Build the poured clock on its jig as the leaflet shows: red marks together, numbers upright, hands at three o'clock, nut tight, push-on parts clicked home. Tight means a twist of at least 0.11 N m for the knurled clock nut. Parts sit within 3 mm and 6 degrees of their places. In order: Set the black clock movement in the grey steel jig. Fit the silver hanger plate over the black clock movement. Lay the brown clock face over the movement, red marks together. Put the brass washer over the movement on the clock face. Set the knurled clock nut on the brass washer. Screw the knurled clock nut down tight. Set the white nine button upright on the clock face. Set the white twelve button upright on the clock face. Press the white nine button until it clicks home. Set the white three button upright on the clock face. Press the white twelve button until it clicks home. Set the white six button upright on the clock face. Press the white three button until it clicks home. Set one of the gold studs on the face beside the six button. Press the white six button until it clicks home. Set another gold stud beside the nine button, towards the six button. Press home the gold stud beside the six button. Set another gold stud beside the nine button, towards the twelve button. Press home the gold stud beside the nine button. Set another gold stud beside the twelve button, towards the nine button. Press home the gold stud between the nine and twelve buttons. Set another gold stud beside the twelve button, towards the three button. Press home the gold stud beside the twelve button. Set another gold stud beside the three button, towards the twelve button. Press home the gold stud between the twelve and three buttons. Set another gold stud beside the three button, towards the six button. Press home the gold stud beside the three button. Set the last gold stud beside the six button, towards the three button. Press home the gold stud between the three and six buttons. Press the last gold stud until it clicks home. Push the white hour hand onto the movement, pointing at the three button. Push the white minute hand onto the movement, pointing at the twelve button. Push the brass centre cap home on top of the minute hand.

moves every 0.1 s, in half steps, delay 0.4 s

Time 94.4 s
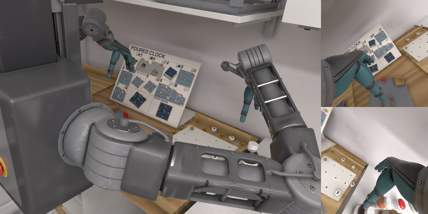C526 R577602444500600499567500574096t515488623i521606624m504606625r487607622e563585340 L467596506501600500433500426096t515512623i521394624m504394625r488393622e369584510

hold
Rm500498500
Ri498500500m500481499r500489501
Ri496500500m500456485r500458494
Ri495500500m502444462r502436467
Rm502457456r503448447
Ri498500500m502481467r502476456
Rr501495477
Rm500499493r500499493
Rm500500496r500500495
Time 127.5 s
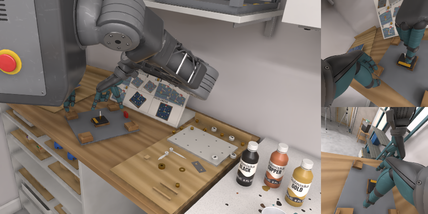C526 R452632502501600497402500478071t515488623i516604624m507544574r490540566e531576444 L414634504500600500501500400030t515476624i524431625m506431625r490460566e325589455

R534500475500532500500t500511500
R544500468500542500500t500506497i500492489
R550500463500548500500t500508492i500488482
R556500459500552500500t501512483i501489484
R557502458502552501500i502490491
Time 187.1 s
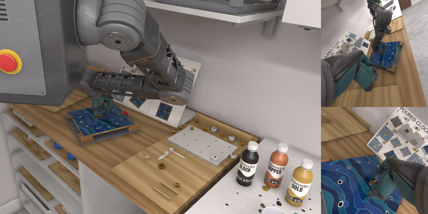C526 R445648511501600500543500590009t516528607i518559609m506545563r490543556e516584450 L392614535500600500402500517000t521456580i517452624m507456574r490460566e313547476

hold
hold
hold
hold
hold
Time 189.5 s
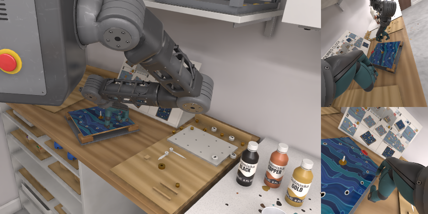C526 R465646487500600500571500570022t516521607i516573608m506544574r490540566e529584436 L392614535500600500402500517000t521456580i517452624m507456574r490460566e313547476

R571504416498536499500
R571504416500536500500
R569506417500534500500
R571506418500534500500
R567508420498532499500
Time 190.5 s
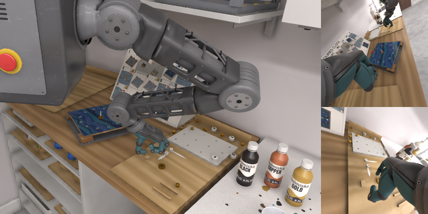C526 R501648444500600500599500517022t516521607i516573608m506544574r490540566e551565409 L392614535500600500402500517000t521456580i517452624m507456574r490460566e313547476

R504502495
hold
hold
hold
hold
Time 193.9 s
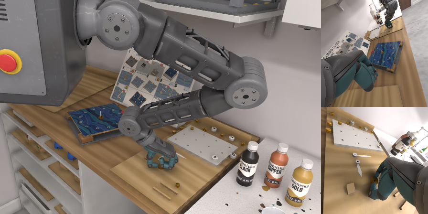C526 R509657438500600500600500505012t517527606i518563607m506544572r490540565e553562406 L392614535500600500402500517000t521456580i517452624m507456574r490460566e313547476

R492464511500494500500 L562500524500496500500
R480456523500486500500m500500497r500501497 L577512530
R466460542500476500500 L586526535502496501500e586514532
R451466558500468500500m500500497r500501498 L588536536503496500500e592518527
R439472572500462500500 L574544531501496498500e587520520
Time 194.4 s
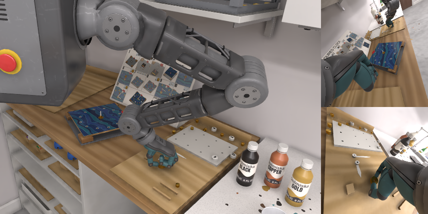C526 R508655438500600500600500505010t517528607i518563608m507544568r490540560e553560406 L396613537500600500401500516000t521456580i517452624m507456574r490460566e316547478

R431472576500458500500 L554550521500496500500
R427472575500454500500m500501499r500501499 L533546512
R427470575500452500500 L516536505
R428476576500452500500 L503520502
R427482578500452500500e470524553
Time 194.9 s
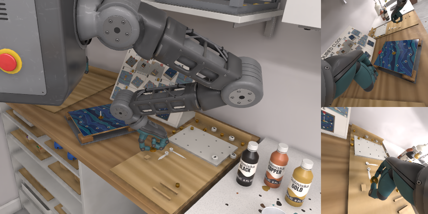C526 R499645450500600500596500527010t517528607i518563608m507544564r490541557e551564410 L417620545500600500401500513000t521456580i517452624m507456574r490460566e337551485

R426488579500452500500
R427492581502452501500
R427496581502452501500 L500500500
R427496581502452501500
R427498581500454500500e466508555
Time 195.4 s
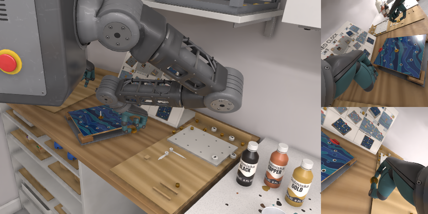C526 R481639470500600499577500564011t517528607i518563608m507545563r490542556e544573421 L421627546499600500401499512000t521456580i517452624m507456574r490460566e345555485

R429502579499454502500e466502555
R431504576499456502500e467500550
R436506569502458501500e469500544
R447508558502464501500t499502498i501494497r500501499
R458510546502472501500
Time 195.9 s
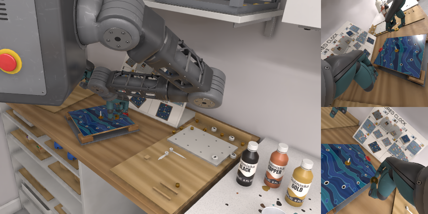C526 R462638491501600500544500590011t517528607i518563608m507545563r490542556e535578435 L421627546499600500401499512000t521456580i517452624m507456574r490460566e345555485

R470510533500480503500
R480510523499488502500
R492508511500494500500
hold
hold
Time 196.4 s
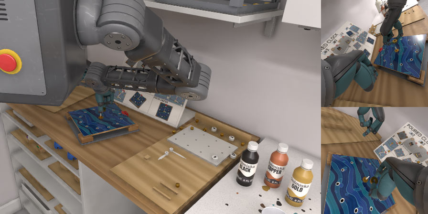C526 R447640508501600500511500599011t517528607i518563608m507545563r490543555e527578446 L421627546499600500401499512000t521456580i517452624m507456574r490460566e345555485

hold
hold
hold
hold
R501504498
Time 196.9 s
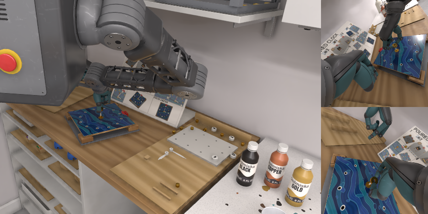C526 R444641511500600500505500600011t517528607i518563608m507545563r490543555e526578448 L421627546499600500401499512000t521456580i517452624m507456574r490460566e345555485

R503506500
R502508501
R502508501
R500514500
R500518500
R497520500
R499520502
R500520500
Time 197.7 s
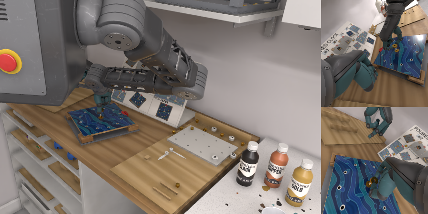C526 R445642511500600500505500600011t517528607i518563608m507545563r490543555e526579447 L421627546499600500401499512000t521456580i517452624m507456574r490460566e345555485

R503520500
R500514500
R500510500
Rt499504498i501494499
hold
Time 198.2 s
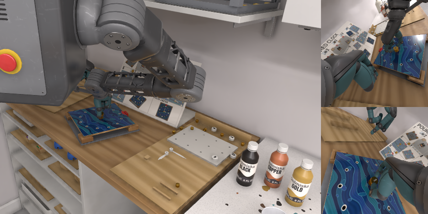C526 R444647511500600500505500600011t517528607i518563608m507545563r490543555e524580447 L421627546499600500401499512000t521456580i517452624m507456574r490460566e345555485

hold
hold
R501508498
hold
hold
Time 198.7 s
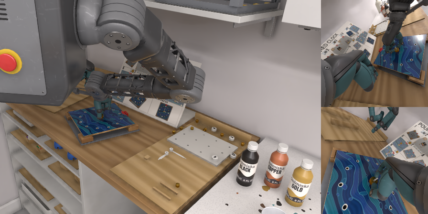C526 R444649511500600500505500600010t516529607i518562608m507545563r490543555e524581446 L421627546499600500401499512000t521456580i517452624m507456574r490460566e345555485

R500504500
R500502500
R500500500
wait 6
R500500500
R501498498
hold
R502500501
hold
hold
hold
hold
hold
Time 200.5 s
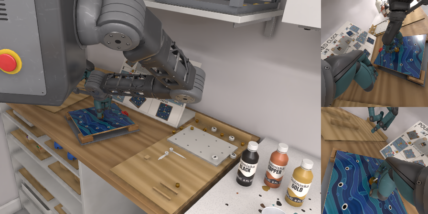C526 R444648511500600500505500600010t516529607i518562609m507545563r490543555e524581446 L421627546499600500401499512000t521456580i517452624m507456574r490460566e345555485

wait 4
R500502500500536500500t501505496i502493496e474518505
R498504499500570500500
R497506498500590500500i501494497
R497508498500590500500t501505497e415546507
R496508499500592500500e411540509
R497510500500586500500e415532507
R497510500500556500500
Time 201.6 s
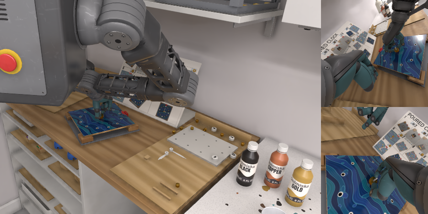C526 R445649510500600500535500594010t516529607i519562608m507545563r490543555e519584447 L421627546499600500401499512000t521456580i517452624m507456574r490460566e345555485

hold
hold
R499508502498500499500
hold
hold
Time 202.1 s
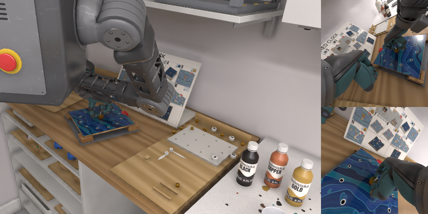C526 R444649510500600500585500553010t515529606i518563607m507545563r490543555e500593448 L421627546499600500401499512000t521456580i517452624m507456574r490460566e345555485

Rt502503498i501494499
Rt501501500i500498500
Rt500499500i500501500
Rt500496500i500503500
Ri500503500
Rt500497500
R500500500500494500500t501500500i499502500m500499503r500499503
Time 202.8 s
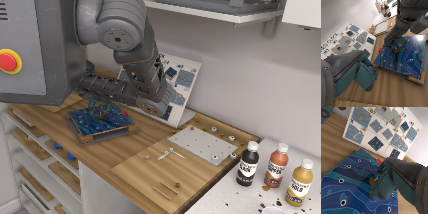C526 R444649510500600500585500553010t515530606i518563608m507545563r490543555e500593449 L421627546499600500401499512000t521456580i517452624m507456574r490460566e345555485

R500500503500462500500m500499506r500499505
R502500504500426500500r500499505
R503500502500406500500t501500500m500500506r500499505e591460495
R502500501499402502500t501500500m500500506r500499505
R500500503499400502500m500500504r500498504
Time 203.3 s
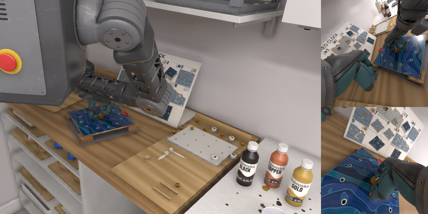C526 R444650510500600500583500556015t515526606i518567608m507544564r490543557e500593449 L421627546499600500401499512000t521456580i517452624m507456574r490460566e345555485

R500500500500400503500r500499503e581444495
R500500500500400503500
R499500502499400502500m500500501
R496500502499400502500e541432518
R497500500499404502500
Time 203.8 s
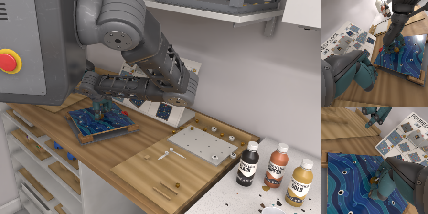C526 R444650511501600499515500599015t517526606i517567608m507544573r490541564e519584447 L421627546499600500401499512000t521456580i517452624m507456574r490460566e345555485

R500498503500418503500r500500501
R498498503500432503500
R499498502499440502500
R499498504500456500500e486450542
hold
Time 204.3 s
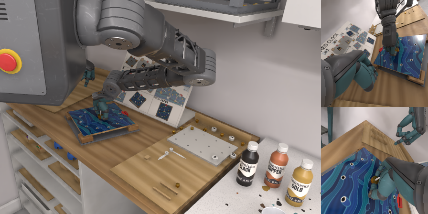C526 R444650511501600499435501576014t517526606i517567608m506544574r490540565e532568450 L421627547499600500401499512000t521456580i517452624m507456574r490460566e345554485

R498502499499494502500
hold
R500500500500500500500
hold
hold
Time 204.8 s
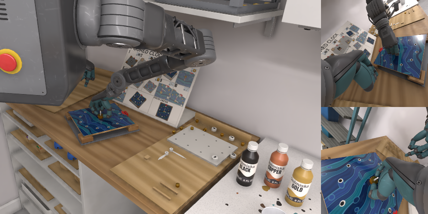C526 R444650511500600500412500547014t517526606i517567608m506544574r490540566e531556459 L421627546499600500401499512000t521456580i517452624m507456574r490460566e345555485

hold
Re503510492
Re506530479
Re507546468
Re506552462
Re502552461
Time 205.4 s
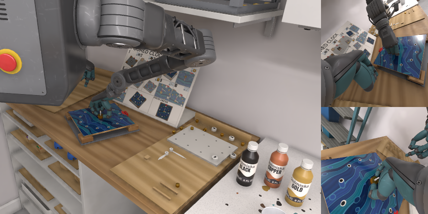C526 R444650511500600500412500547014t517526606i517567608m506544574r490540566e531556459 L421627546499600500401499512000t521456580i517452624m507456574r490460566e345555485

Re499552462
Re494552461
Re492552461
Re487550460
Re483552460
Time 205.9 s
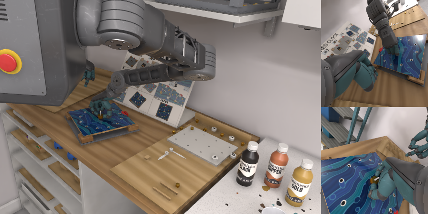C526 R444650511500600500412500547014t517526606i517567608m506544574r490540566e532566452 L421627546499600500401499512000t521456580i517452624m507456574r490460566e345555485

R501500498e478552459
Re474552461
Re470550460
Re463550460
Re456550459
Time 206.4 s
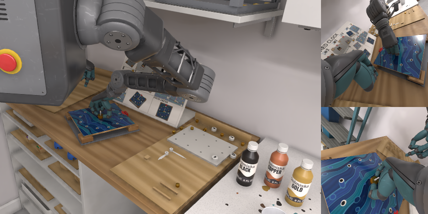C526 R444650511500600500412500547014t517526606i517567608m506544574r490540566e529579442 L421627546499600500401499512000t521456580i517452624m507456574r490460566e345555485

Re450550460
Re444548461
Re439546462
R500502500e439540464
Re458524479
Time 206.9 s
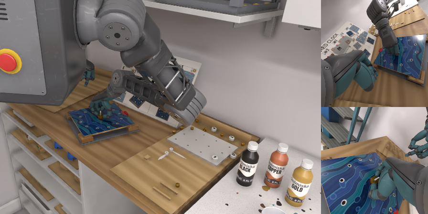C526 R444650511500600500412500547014t517526606i517567608m506544574r490540566e521592432 L421627546499600500401499512000t521456580i517452624m507456574r490460566e345555485

R500500500
hold
hold
hold
R499500502500462500500
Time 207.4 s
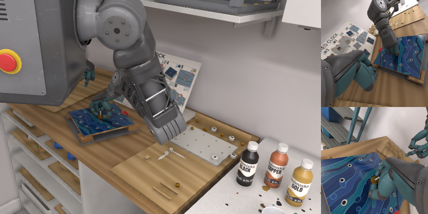C526 R444650511500600500412500547014t517526606i517567608m506544574r490540566e507603423 L421627546499600500401499512000t521456580i517452624m507456574r490460566e345555485

R497500500500422500500
R499498504500402500500
R497498500499400502500e479468589
R497498498497402500500
R496498499500408500500
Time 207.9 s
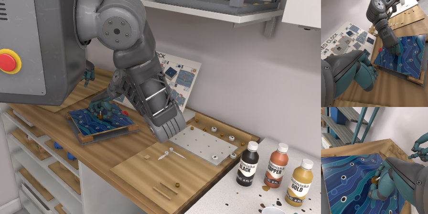C526 R444650511500600500405500532014t517526606i517567608m506544574r490540566e507602425 L421627546499600500401499512000t521456580i517452624m507456574r490460566e345555485

R499498502500440500500
hold
hold
R501500498500500500500
R500500500
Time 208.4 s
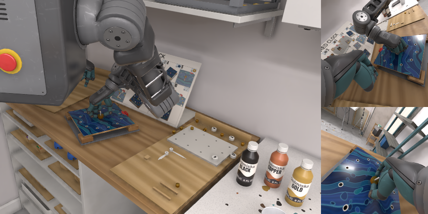C526 R443650511500600500413500451014t517526606i517567608m506544574r490540566e503593447 L421627547499600500401499512000t521456580i517452624m507456574r490460566e345555485

hold
Rt501505500i501495500
hold
Ri500495500
Rt500499500i500499500
Rt500501499i500497499m500500499r500500499
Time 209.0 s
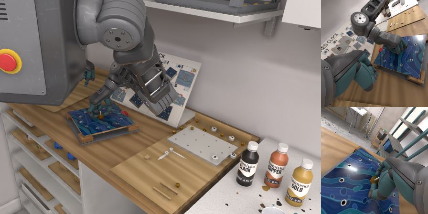C526 R443650511500600500415500447014t517526606i517567608m506544574r490540566e502592449 L421627546499600500401499512000t521456580i517452624m507456574r490460566e345555485

Rt500504497i501495497m500500497r500500497
R500500500500508500500t500505497
R502502501500544500500t500506498i501493498m500500497r500500497
R502502501500584500500i501493498m500500497r500500497
R503500500500608500500m500500497
R503502500500612500500m500500497r500500497
R503502500500614500500e507538400
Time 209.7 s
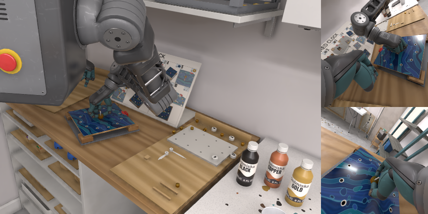C526 R443650511500600500414500449010t517529606i518564607m507544571r490540564e502592449 L421627546499600500401499512000t521456580i517452624m507456574r490460566e345555485

R503502500500614500500m500500497r500501497
R503502500500614500500e457540403
R503502500501612498500
R501502498501614498500i501493497m500501498r500501498
R501502498501614498500e369530425
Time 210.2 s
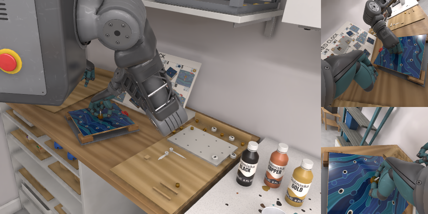C526 R444650511500600499405500532009t517529606i518563608m507544567r490541560e508601428 L421627546499600500401499512000t521456580i517452624m507456574r490460566e345555485

R501502498501612498500
R502502497498608499500e382504474
R500502497498608499500e435498516
R500502497500612497500e475496554
R498502499500614497500e486494579
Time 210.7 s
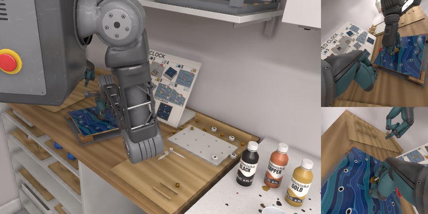C526 R444650511500600500475500597010t517529607i518563608m507545564r490542557e488610406 L421627546499600500401499512000t521456580i517452624m507456574r490460566e345555485

R498502499500614497500e484488595
R498502499500612500500e479480604
R498500499498608499500e477472600
R498500499498574499500e483476570
hold
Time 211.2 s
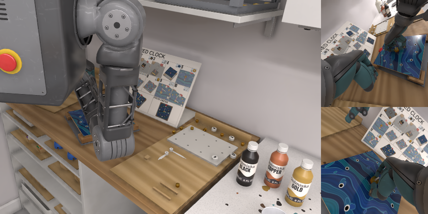C526 R444650510499600500566501575010t517529607i518563608m507545564r490542556e472610412 L421627546499600500401499512000t521456580i517452624m507456574r490460566e345555485

hold
hold
Rt501505498i501495497m500500499r500501500
R500500500t500502499i500498499
Rt500499500i500501500m500500501r500499500
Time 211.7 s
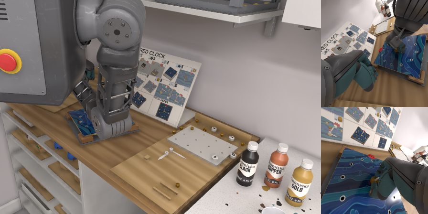C526 R444650510500600501599500512010t517530607i518563608m507545564r490542556e468605430 L421627547499600500401499512000t521456580i517452624m507456574r490460566e345555485

Rt500497500i500503500m500500501r500499500
Rt500496501i500503500
Rt500497500
R500500500500496500500t500499500i500502500m500499502r500500502
R502500501500462500500m500499505r500499505e557506500
R503500502500420500500m500499507r500499505
R506502502500394500500m500500506r500499506e627506480
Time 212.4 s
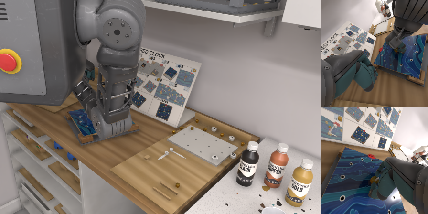C526 R444650510500600500599500513014t517527607i518566608m507545564r490542556e468605430 L421627546499600500401499512000t521456580i517452624m507456574r490460566e345555485

R500502500499386502500m500500505r500499505e620500470
R502500501500386500500
R502498501500386500500
R500500503500386500500r500500501
R499500504500386503500m500500501e616444515
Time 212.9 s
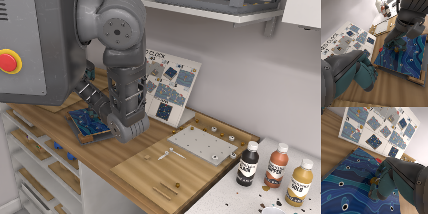C526 R444650511500600500583500555015t517526607i518568608m507543571r490541562e484607428 L421627546499600500401499512000t521456580i517452624m507456574r490460566e345555485

R499498504500386503500
R500496503500388503500
R499498502499394502500
R499500502499402502500
R499498504500410503500
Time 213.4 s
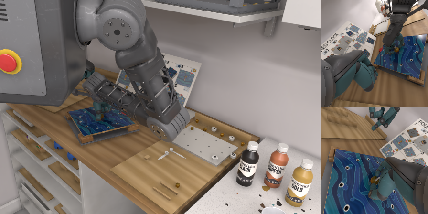C526 R444650511501600500499500600015t517526607i518568608m507543573r490540566e513599426 L421627546499600500401499512000t521456580i517452624m507456574r490460566e345555485

R499498504500414503500
R499498504499416502500
R498498503499412502500
R497498500499406502500
R496500499500400500500
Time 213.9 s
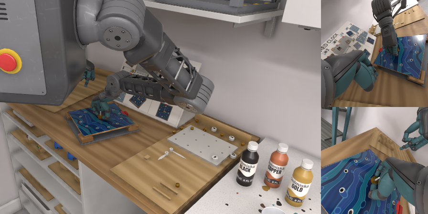C526 R444650511501600500421501561015t517526607i518568608m507543574r490540566e529583438 L421627546499600500401499512000t521456580i517452624m507456574r490460566e345555485

R496500499500394500500
R496498499499410502500
R498498499499448502500
R501500498
hold
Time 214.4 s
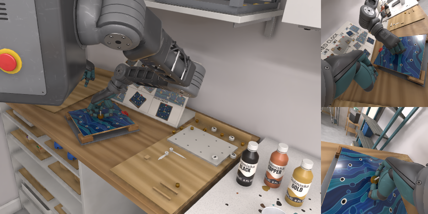C526 R444650511501600500401501486015t517526607i518568608m507543574r490540566e522578452 L421627546499600500401499512000t521456580i517452624m507456574r490460566e345555485

hold
Rt500505500i500495500
hold
Ri500495500
Rt500499499i500499499
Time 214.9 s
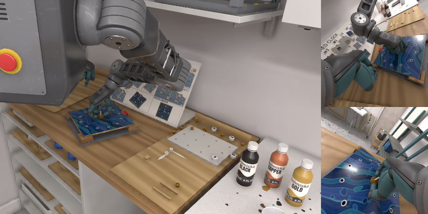C526 R443650511500600499415499447015t517526607i518568608m507543574r490540566e513577459 L421627546499600500401499512000t521456580i517452624m507456574r490460566e345555485

Rt501502498i501497498m500500499r500500499
Rt501505497i501495497m500500497r500500497
R502500501500520500500i501494497
R502500501501562498500t501506498i501493498m500500497r500500497
R504500501501594498500m500500497r500500497
R504500501500602500500t501506498m500500497
R503500500500598503500m500500497r500500497
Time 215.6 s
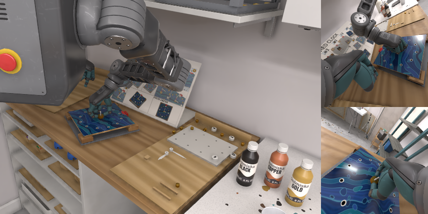C526 R443650511500600500415500447011t517528606i518564608m507544573r490540565e513577460 L421627546499600500401499512000t521456580i517452624m507456574r490460566e345555485

R503500500502592501500
R503500500502586501500i501494497m500500497r500501497
R501502498500582500500
R500502497500584500500e494544448
R500500497500588500500m500501497r500501498
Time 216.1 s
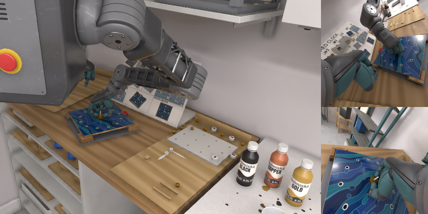C526 R444650511501600500401501515010t517529606i518564608m507544568r490540560e526579447 L421627546499600500401499512000t521456580i517452624m507456574r490460566e345555485

R498500499502596501500
R500500500500606500500
R500500500500612500500r500501499
R500500500501616498500
R498500499501616498500e382556484
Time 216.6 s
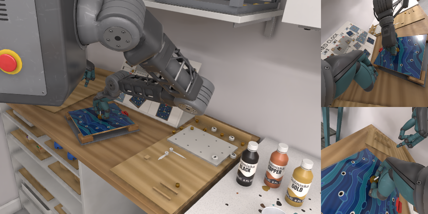C526 R444650511500600499438501579010t517529606i518564608m507544565r490541557e527586435 L421627546499600500401499512000t521456580i517452624m507456574r490460566e345555485

R497500500501616498500
R497500500498616499500
R497500500498616499500e369514522
R497500500498588499500
R499500502500544497500
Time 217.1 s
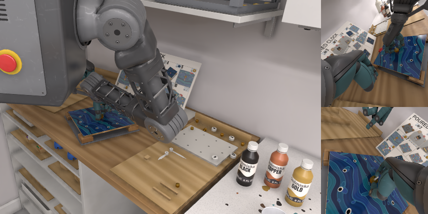C526 R444650510499600500530500596010t517529606i518564608m507545563r490543555e505603425 L421627546499600500401499512000t521456580i517452624m507456574r490460566e345555485

R499500502
hold
hold
Rt501503499i501497499
Rt500499500i500501500
